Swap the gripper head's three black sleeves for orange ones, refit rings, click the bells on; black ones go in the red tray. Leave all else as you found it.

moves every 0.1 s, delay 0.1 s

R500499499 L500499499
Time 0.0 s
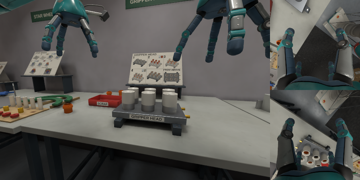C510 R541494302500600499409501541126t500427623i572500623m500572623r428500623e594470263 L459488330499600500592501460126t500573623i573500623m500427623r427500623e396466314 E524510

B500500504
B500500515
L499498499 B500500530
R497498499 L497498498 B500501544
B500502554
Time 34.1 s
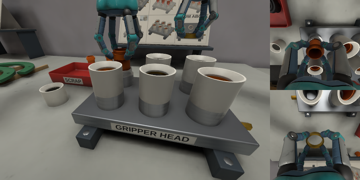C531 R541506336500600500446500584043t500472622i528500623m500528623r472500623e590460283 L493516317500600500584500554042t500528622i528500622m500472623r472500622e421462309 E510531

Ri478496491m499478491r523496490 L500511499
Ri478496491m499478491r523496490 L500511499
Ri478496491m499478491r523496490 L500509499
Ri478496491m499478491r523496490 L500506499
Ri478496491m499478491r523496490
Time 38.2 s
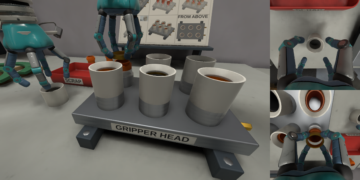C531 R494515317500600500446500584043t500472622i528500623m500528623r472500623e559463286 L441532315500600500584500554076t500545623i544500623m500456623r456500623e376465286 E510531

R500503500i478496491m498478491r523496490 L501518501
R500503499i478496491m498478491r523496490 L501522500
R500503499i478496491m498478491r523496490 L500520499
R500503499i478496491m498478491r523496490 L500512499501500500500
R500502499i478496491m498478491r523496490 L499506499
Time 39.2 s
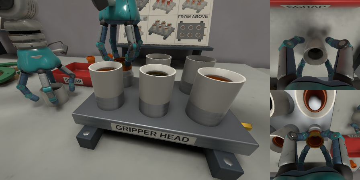C531 R494519317500600500446500584043t500472622i528500623m500528623r472500623e559466286 L441543315500600500584500554076t500545623i544500623m500456623r456500623e377472287 E510531

Ri478496491m498478491r523496490
Ri478496491m498478491r523496490
Ri478496491m498478491r523496490
Rt500508497i489498496m499488496r512498496 Lt500492500i492500500m500508500r508500500
Rt500501500i499500500m500499500r501500500 Lt500488500i488500500m500512500r512500500
Rt500499500i501500500m500501500r499500500 Lt500488500i488500500m500512500r512500500
Rt500497500i502500500m500502500r498500500 Lt500488500i488500500m500512500r512500500
Rt500496500i503500500m500503500r497500500 Lt500496500i497500500m500503500r504500500
Rt500492500i509500500m500508500r492500500 Lt500494498i491500497m500510497r510500497
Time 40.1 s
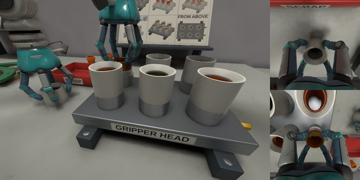C531 R494519317500600500446500584047t500470623i530500623m500531623r469500623e559466286 L441543316500600500584500554055t500534623i534500623m500465623r465500623e377472287 E510531

Rt500492500i509500500m500509500r491500500 Lt500488495i482500493m500520493r520500493
Rm500507500r493500500 Lt500483493i476500490m500526489r525500489
Li477500491m500524490r525500490
Lm500524491r524500491
hold
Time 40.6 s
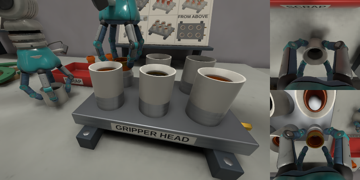C531 R494519317500600500446500584065t500461623i539500623m500539623r461500623e559466286 L441543315500600500584500554052t500532623i532500622m500467623r467500623e377471287 E510531

R499497499 L501496500
R499494499 L501494500
R500491499 L500491499
R501489499 L500483499
R500486499 L503472499
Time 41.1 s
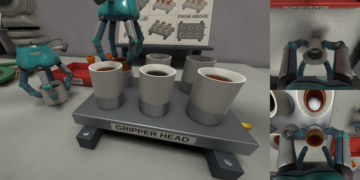C531 R494517317500600500446500584065t500461623i540500623m500540623r461500623e559465286 L442541316500600500584500554052t500532623i532500622m500467623r467500623e377471287 E510531

R505482497 L510462499
R515478492 L520455499
R527479486 L531455499e522481517
R537483481e542490499 L539460500e529484522
R544488478 L545467500
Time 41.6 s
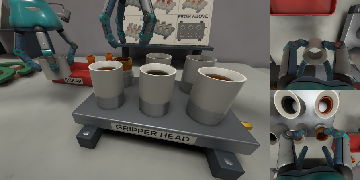C531 R502507313500600500446499584065t500461623i540500623m500540623r461500623e567460286 L452520316500600501584500554051t500532622i532500622m500467623r467500623e382462291 E510531

R545491478 L549474500
R545494478 L551478501
R545495477 L552480501
R542497478 L550485500
R536498481 L545491500
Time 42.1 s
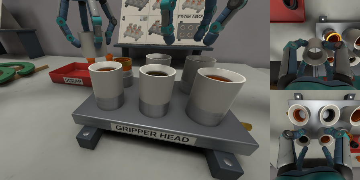C531 R527505301499600500446499584065t500461623i540500623m500540623r461500623e594459282 L480508317500600500584500554051t500532622i532500622m500467623r467500623e406458304 E510531

R528501486 L535498500
R517503491 L521504500500500499500
R507503495500500499500 L508505500
R502500498 L502502499
L500500499500500500500
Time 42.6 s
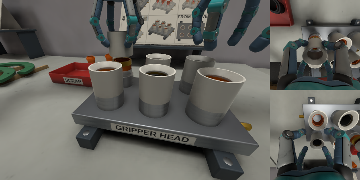C531 R538506296500600500446500584065t500461623i540500623m500540623r461500623e607460276 L493509317500600500584500554051t500532622i532500622m500467623r467500623e421459308 E510531

R500499499
hold
hold
hold
L500502499
L500505499
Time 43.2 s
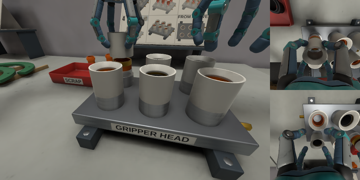C531 R538506296500600500446500584065t500461623i540500623m500540623r461500623e607460276 L493509317500600500584500554051t500532622i532500622m500467623r467500623e421459308 E510531

L500506499
L500505499
L499504499
L499505499
L500508500
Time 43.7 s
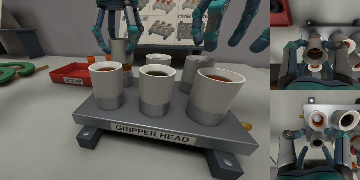C531 R538506296500600500446500584065t500461623i540500623m500540623r461500623e607460276 L493513317500600500584500554051t500532622i532500622m500467623r467500623e421461309 E510531

L500510500
L500510499
L500509499
L500509499
L500508499
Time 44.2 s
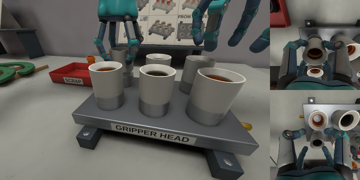C531 R538506296500600500446500584065t500461623i540500623m500540623r461500623e607460276 L493518318500600500584500554051t500532622i532500622m500467623r467500623e421464309 E510531

L500507499
L500506499
hold
L500503500
hold
hold
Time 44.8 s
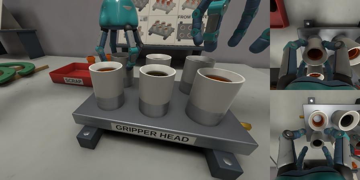C531 R538506296500600500446500584065t500461623i540500623m500540623r461500623e607460277 L493521318500600500584500554051t500532622i532500622m500467622r467500622e421466309 E510531

L500501500
L499499500
L500497500
L500497500
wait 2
R500493496t500494500i505500500m500505500r495500500 L500498500t500492498i489500497m500512497r512500497
R501487492e503490497 Lt500501500i499500500m500501500r501500500
R502477486 L500496500t500502500i501500500m500499500r499500500
R502469481 L500493500t500503500i502500500m500498500r498500500
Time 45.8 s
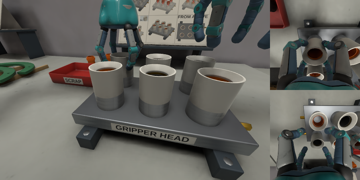C531 R538504295500600500446500584072t500457623i542500623m500543623r458500623e607458276 L493521317500600500584500554053t500533622i533500622m500466623r466500623e421465309 E510531

R502467480 L500488499t500503500i503500500m500497500r497500500
R502471481 L499482499t500507500i508500500m500492500r493500500
R502482485 L499477498t500509500i510500500m500490500r491500500
R501492490 L499472497m500493500
R500497495 L497467492m500496500r496500500
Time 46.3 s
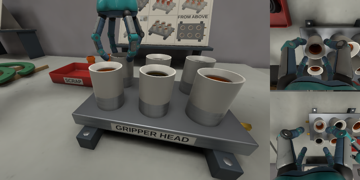C531 R539490285500600501446500584076t500455623i544500623m500544623r456500623e609450273 L493514318500600500584500554068t500540622i539500623m500459623r460500623e421462309 E510531

L493464486t500502501
L490463480i501500501
L488464476
L489469477e490479493
L491477481
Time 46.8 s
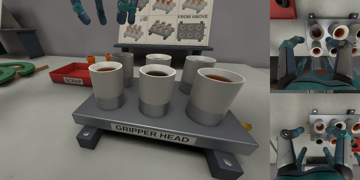C531 R539490284500600500446500584076t500455623i544500623m500544623r456500623e609450273 L489496310500600500584500554076t500545623i544500623m500456623r456500623e417452306 E510531

L493486486
L495494491
hold
hold
hold
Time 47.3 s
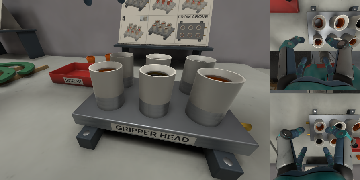C531 R539490284500600500446500584076t500455623i544500623m500544623r456500623e609450273 L486490303500600500584500555076t500545623i544500623m500455623r456500623e414447304 E510531

B500500496
B500500484
B499500467
R501498498 L501498498 B499499452
B499497443
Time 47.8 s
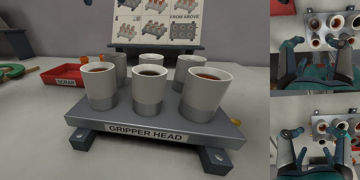C531 R539489284500600500446500584076t500455623i544500623m500544623r456500623e608450275 L486490304500600500584500555076t500545623i544500623m500455623r456500623e413447303 E510531

R501499500 L501499501 B499496436
L501499500 B499494433
B499492438
B499489448
B499487461
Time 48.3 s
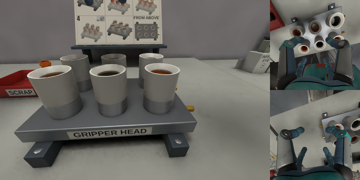C531 R539489284500600500446500584076t500455623i544500623m500544623r456500623e608450275 L486490303500600500584500555076t500545623i544500623m500455623r456500623e413447303 E510531

B498485477
hold
R498498498 L498498498
hold
R500499500
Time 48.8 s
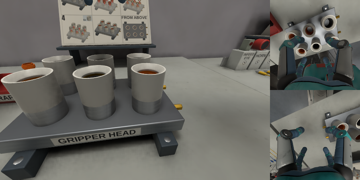C531 R539489284500600500446500584076t500455623i544500623m500544623r456500623e609450273 L486490303500600500584500555076t500545623i544500623m500455623r456500623e414447305 E510531

hold
hold
hold
B500500500 E504499
E524490
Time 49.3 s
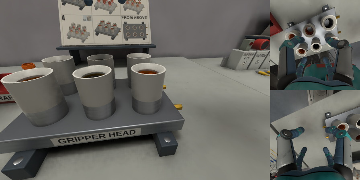C531 R539489284500600500446500584076t500455623i544500623m500544623r456500623e609450273 L486490304500600500584500554076t500545623i544500623m500455623r456500623e414447304 E510531

E553477
R499498497 E579466
E586463
E570470
hold
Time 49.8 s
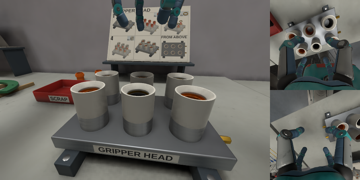C523 R555493269500600500476500597076t500455623i544500623m500544623r456500623e618453236 L511493304500600500597500525076t500545623i544500623m500455623r456500623e444450328 E528523

hold
hold
hold
hold
hold
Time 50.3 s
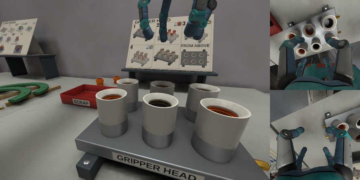C520 R559494263500600500486500599076t500455623i544500623m500544623r456500623e618454224 L519494302500600500599500515076t500545623i544500623m500455623r456500623e454451333 E534521

hold
R497501506500498500500 L493500503501499500500t500498500i497500500m500503500r503500500
R493504514500496500500 L485503509502499499500t500492499i489500498m500511499r511500499
R487509527500494500500 L474506517503498498500t500497500i496500500m500504500r504500500
R482512537500492500500 L464508523504496498500t500490499i486500498m500514498r514500498
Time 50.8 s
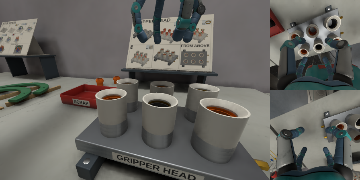C520 R557496268500600500482500598076t500455623i544500623m500544623r456500623e616455226 L514496305501600502599499516067t500541623i539500623m500461623r461500623e450452334 E534521

R479515543500490500500 L458509527504496498500t500502500i504500500m500497500r496500500
R479516545501489500500 L456510528505496498500i505500500
R479517546501489500500 L456510528505496498500r492500501
R479517545501489500500 L456510528505496498500
R481517540501490500500 L456511528505496499500
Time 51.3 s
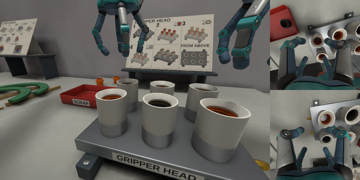C520 R547505292500600500463500593076t500455623i544500623m500544623r456500623e602461243 L492502321505599511597493523068t500541623i541500623m500460623r459500623e422455333 E534521

R484516534501491500500 L456510529505495499500
R490513523501494500500 L457510529505495498500e450496472
R494509512501496500500 L458511531505496498500e455492469
R497504504 L462511534505496498500e465495472
L467511539505496498500
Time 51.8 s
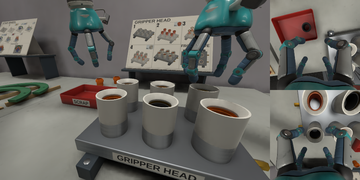C520 R540514306500600500451500587076t500455623i544500623m500544623r456500623e589466252 L468509338507598520594487530069t500542623i542500623m500459623r458500623e394455320 E534521

R500498500 L475512544505496498500
L482512547505496498500
L490512549505495498500
L497511551505495498500
L504510551505496498500
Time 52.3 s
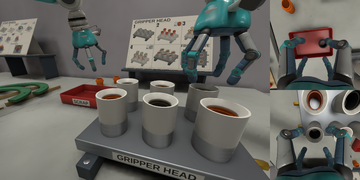C520 R540513306500600500451500587076t500455623i544500623m500544623r456500623e589466252 L458516364508595529591481537069t500542623i542500623m500459623r458500623e388456315 E534521

L509510550505496497500
L511510550506496497500
L512510550506495498500
L512510551505495498500e530515520
L513510551505496498500
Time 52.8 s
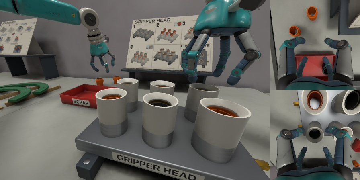C520 R540513306500600500451500587076t500455623i544500623m500544623r456500623e589466252 L463523392509592538587474542069t500542623i542500623m500459623r458500623e400465326 E534521

L513510550506496497500
L512511549506496497500
L511511544505496498500
L510511538504496498500
L507509525503497498500
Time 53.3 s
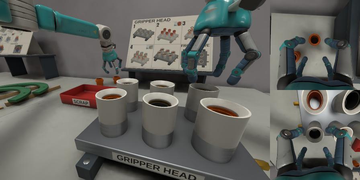C520 R540513306500600500451500587076t500455623i544500623m500544623r456500623e589466252 L468530419509588546583467546069t500542623i542500623m500459623r458500623e419475335 E534521

L505506513
L503502505502499499500
hold
hold
hold
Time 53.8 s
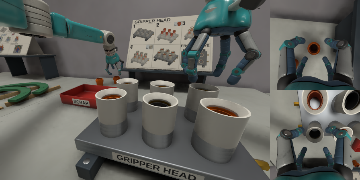C520 R540513306500600500451500587076t500455623i544500623m500544623r456500623e589466252 L470533425510587549581464547069t500542623i542500623m500459623r458500623e428479336 E534521

hold
R499500498 L498499501
R498502497 L496501502
R499507497 L497505501
R499513498 L499510500
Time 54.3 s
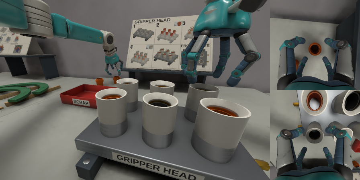C520 R540514305500600500451500587076t500455623i544500623m500544623r456500623e589466252 L469534426510587549581464547069t500542623i542500623m500459623r458500623e428479336 E534521

R500519499 L500516500
R500522500 L500521500
R499517500e499507501 L499520499
R499510499 L499518499
L499512499
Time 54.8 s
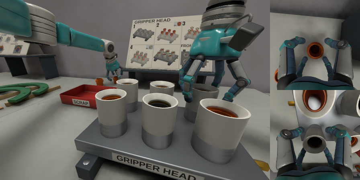C520 R540525305500600500451500587076t500455623i544500623m500544623r456500623e589472252 L469545426510587549581464546069t500542623i542500623m500459623r458500623e430484336 E534521

L500507499
L500502500
hold
hold
Rt500504500i496500500m500496500r504500500 Lt500496500i496500500m500504500r504500500
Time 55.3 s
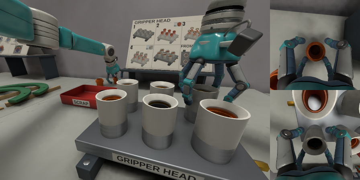C520 R540526305500600500451500587076t500455623i544500623m500544623r456500623e590472252 L469548426510587549581464546069t500542623i542500623m500459623r458500623e432487336 E534521

Rt500512500i488500500m500488500r512500500 Lt500488500i488500500m500512500r512500500
Ri488500500m500488500r512500500 Lt500488500r512500500
Rt500512500i488500500m500488500r512500500 Lt500488500i488500500m500511500r512500500
Rt500511500i489500500m500488500r511500500 Lt500496500i488500500m500511500r512500500
Rt500504499i492500498m500492498r509500498 Lt500499500i493500500m500506500r506500500
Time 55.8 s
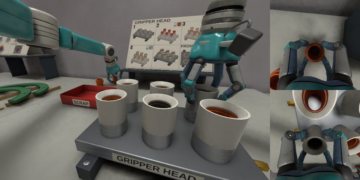C520 R540526305500600500451500587054t500466623i534500623m500534624r465500624e590472252 L469548426510587549581464546046t500529623i530500623m500470623r471500623e432487336 E534521

Rt500510496i483500494m500482494r518500494 Lt500493497i491500497m500509497r508500497
R499500500t500516493i476500489m500474488r526500488 Lt500486494i482500492m500517492r517500492
Ri476500490m500475490r526500489 L500499499t500482492i476500488m500523488r523500488
R500496499i477500491r525500490 L500498499m500523489
R500493499m500477491 L500496499t500485494i478500490r522500490
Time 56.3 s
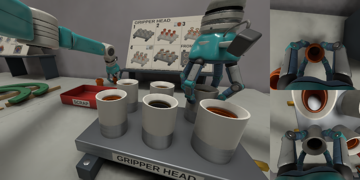C520 R540526305500600500451500587052t500467622i532500623m500532623r466500623e589472252 L469548426510587549581464546042t500527622i528500622m500472622r473500622e432487336 E534521

R500487499 L500493499
R499479499 L499488499
R499475499 L499479498
R501472499 L500469496
R510474495 L501459489
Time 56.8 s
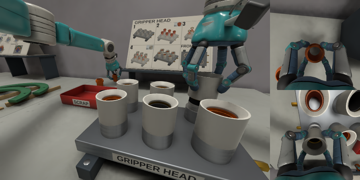C520 R540517305500600500451500587052t500467622i532500623m500533623r466500623e589468252 L469542425510587549581464546042t500527622i528500622m500472622r473500622e430484336 E534521

R521479491 L501455479
R533494487 L500462468
R543510485 L500473458500501501500
R546520484e535512476 L501486452
R545524483e533513474 L502496449
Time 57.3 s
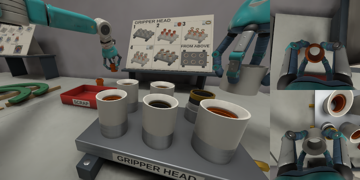C520 R557514300500600500452499587052t500467622i532500623m500533623r466500623e600467245 L470523410510586550582465546042t500527622i528500622m500472622r473500622e415472333 E534521

R542527484e529514474 L504504448
R540531486500500499500 L508507449
R536536488 L515508451
R530540489m499476491 L522509454
R520538493m499476491 L529509459
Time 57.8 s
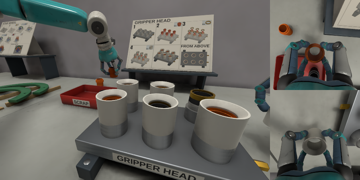C520 R579532292500600500451500587052t500467622i532500623m500533623r466500623e616475231 L475527382510586550581464546042t500527622i528500622m500472622r473500622e403468328 E534521

R511534496m499476491 L535508463
R504524498m498476491 L540507469e532509514
R501515499m498476491 L543507474
R500508500500500500500m498476491 L545508477
R499503499m498476491 L545510480
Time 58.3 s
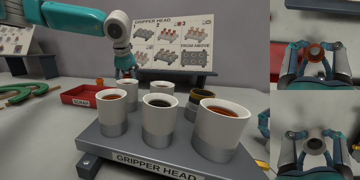C520 R583547290500600500451500587052t500467622i532500623m500533623r466500623e618484227 L496532365510586549581464546041t500527622i527500622m500472622r473500622e417473334 E534521

R499500499m498476491 L543515481
Rm498476491 L540519483
Rm498476491 L529523488500500500500
Rm498476491 L516524492
Rm498476491 L506519496
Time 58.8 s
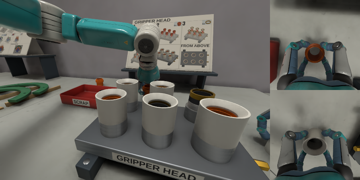C520 R583548290500600500451500587052t500467622i532500623m500533623r466500623e618485227 L516542357510586549582465546041t500527622i527500622m500472622r473500622e439483337 E534521

Rm498476491 L501512498
Rm498476491 L499506500
Rm497476491 L500502500
Rm497476491
Rm497476491 L499500499
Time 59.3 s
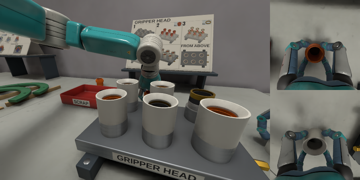C520 R583548290500600500451500587052t500467622i532500623m500533623r466500623e618485227 L518548356510586549581464546041t500527622i527500622m500472622r473500622e441487337 E534521

Rm497476491
Rm497476491
Rt500512497i483500495m498482494r519500494
R499497500t500504499i494500499m499494499r507500499
R499494500t500499500i501500500m500501500r499500500
